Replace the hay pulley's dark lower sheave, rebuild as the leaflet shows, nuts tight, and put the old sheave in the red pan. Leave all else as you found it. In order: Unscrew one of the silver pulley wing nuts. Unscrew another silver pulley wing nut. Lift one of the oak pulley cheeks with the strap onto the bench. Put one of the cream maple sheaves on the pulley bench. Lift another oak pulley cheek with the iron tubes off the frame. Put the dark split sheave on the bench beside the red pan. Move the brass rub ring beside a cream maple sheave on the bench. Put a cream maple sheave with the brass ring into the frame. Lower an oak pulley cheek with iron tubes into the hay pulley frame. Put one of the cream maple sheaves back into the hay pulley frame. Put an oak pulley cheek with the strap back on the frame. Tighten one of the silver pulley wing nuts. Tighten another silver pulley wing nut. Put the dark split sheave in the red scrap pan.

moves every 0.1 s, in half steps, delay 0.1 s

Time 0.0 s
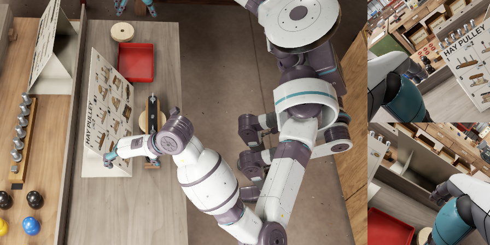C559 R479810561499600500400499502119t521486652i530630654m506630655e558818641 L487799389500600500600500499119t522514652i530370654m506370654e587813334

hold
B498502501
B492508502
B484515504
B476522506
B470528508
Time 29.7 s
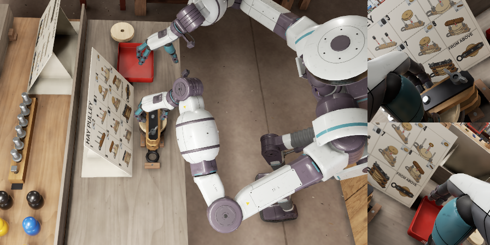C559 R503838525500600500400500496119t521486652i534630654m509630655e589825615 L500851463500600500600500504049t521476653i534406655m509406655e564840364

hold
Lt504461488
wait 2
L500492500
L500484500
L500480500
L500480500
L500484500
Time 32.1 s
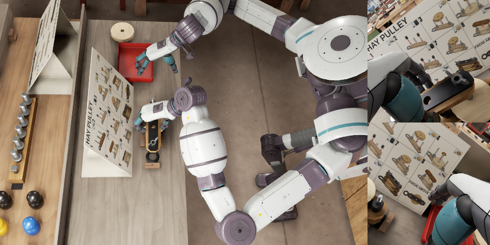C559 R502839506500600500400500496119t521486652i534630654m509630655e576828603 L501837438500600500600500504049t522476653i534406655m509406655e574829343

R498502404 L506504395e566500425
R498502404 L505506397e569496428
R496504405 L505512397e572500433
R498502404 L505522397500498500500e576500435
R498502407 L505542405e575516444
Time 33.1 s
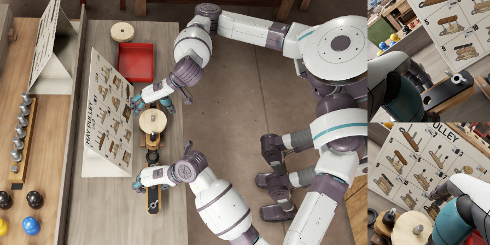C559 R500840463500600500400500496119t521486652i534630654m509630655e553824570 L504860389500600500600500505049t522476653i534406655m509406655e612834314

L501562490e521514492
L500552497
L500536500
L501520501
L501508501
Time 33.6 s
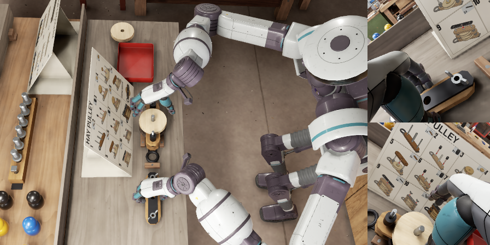C559 R500840463500600500400500496119t521486652i534630654m509630655e553824570 L504873388500600500600500505049t522476653i534406655m509406655e615838313

hold
hold
hold
R501520499 Lt502470493i499516497m500516495
R501540499 Lt500490499i500505500m500506499
R500556500 Lt500501500i500499500m499500500
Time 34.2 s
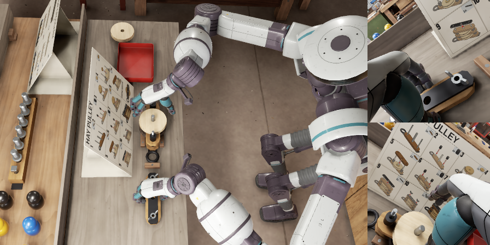C559 R500843463500600500400500496119t521486652i534630654m509630655e554826570 L504873388499600500600501505050t522476653i534406655m509406655e615838313

R500558500 Lm500499500
R503556500 Li500499500
R501544499t500507502i500498501m500498500 L500500503t501500500i500499500m500499500
R500524500t500510502i500495501m500495500 L499500513t500502500i500497500m500497500
R499508501t500513501i500492501m500492500 L498498526t500507500i500493500m500493500
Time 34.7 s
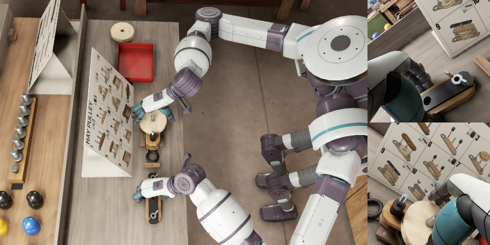C559 R501857463500600500400500496119t521489653i534628654m509629655e556833572 L504873388500600500600500505055t522479653i534404655m509404655e615838313

Rt500512500i500491500m500490500 L499496533t500510500i500491500m500488500
R500500500t500509500i500490500m500489500 L498494531i500492500m500491500
Rt500505501i500498501m500498500 L499496518t500504500i500496500m500497500
Rt501522502i499492502m500491500 Li499500500m500501500
Rt502538500i499485503m499484500 Li500501500m500502500
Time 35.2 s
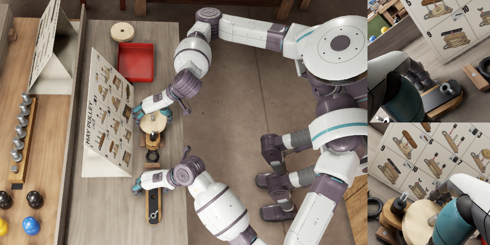C559 R500857463500600500400500496103t521498653i534621655m509622655e556833572 L503872395500600500600500505074t522489653i534394655m509394655e610840316

Rt502543498i498480502m499480499
Ri498479502m500479499
hold
hold
R500486500
R500470500
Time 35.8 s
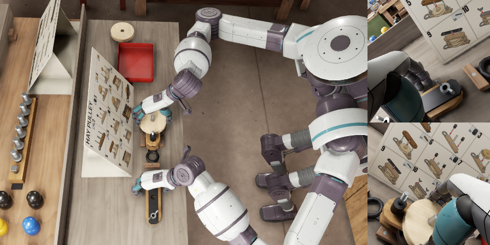C559 R501857463500600500400500496100t521501654i534620655m509622654e556832572 L504872395500600500600500505073t521489653i534395655m509395655e611840316

R500450500 L500500500
R500436500
R500436500
R500444500 L500496500
R500454506e494482494 L500478500
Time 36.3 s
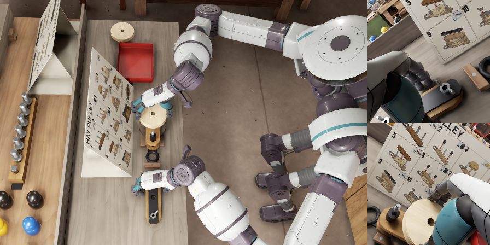C559 R501843463500600500400500496100t521501654i534620655m509622654e553824570 L504872395500600500600500505073t521489653i534395655m509395655e611840316

R500464514 L500454503
R504482542500502500500 L499432521
R506494572500504500500 L498418545e451480522
R506502595500506500500 L497424572e433482538
R510506606500508500500 L495436589e422490553
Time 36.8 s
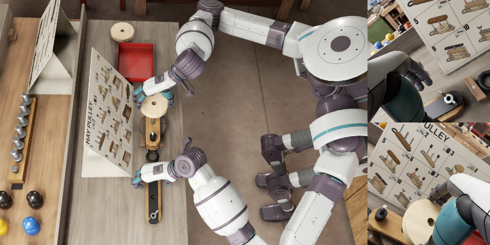C559 R502836474500600500400500498100t521501654i534620655m509622654e559823581 L503856401499600500600501505073t521489653i534395655m509395655e601836320

R508506610500508500500 L495444595e417494561
R508506610501506499500 L497448596e418490566
R510510609501506499500 L497458602e420492573
R510510609500506500500 L495470606e423494578
R510518609500508500500 L496486609e428496581
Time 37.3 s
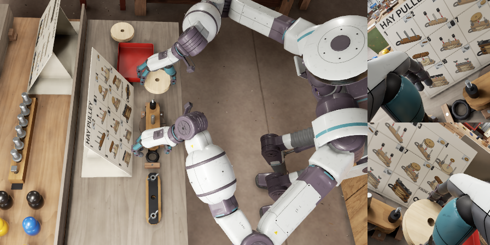C559 R504839504500600500400500505100t521501654i534620655m509622654e577823605 L502842428500600500600500505073t521489653i534395655m509395655e579834339

R508522607499508499500 L496494609e434498581
R508524607500506500500 L496498609e438500585
R508526607501506499500 L497498605e445498583
R510524606500508500500 L496498585
R510524606500508500500 L499500559
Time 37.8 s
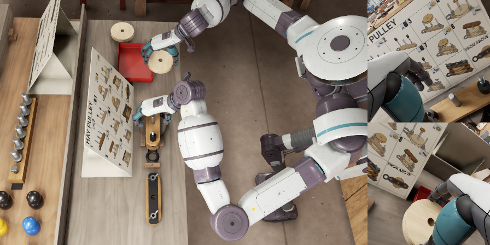C559 R506845534500600500401500511100t521501654i534620655m509622654e600822623 L501841457500600500600500505073t522489653i534395655m509395655e563833361

R510526606500508500500 L499500530
R510526606500506500500
R510526606500506500500
R510524606500508500500
R510524603500508500500
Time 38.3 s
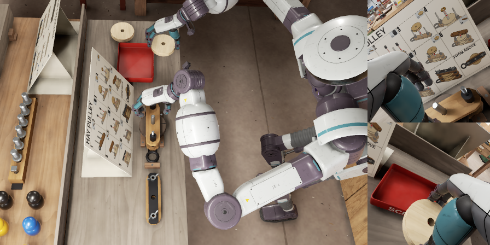C559 R509852564500600500402500518100t521501654i534620655m509622654e623817635 L501841463500600500600500505073t522489653i534395655m509395655e562833364

R508528596500506500500
R506542572500504500500
R505556547500504500500
R501560523
R499556507
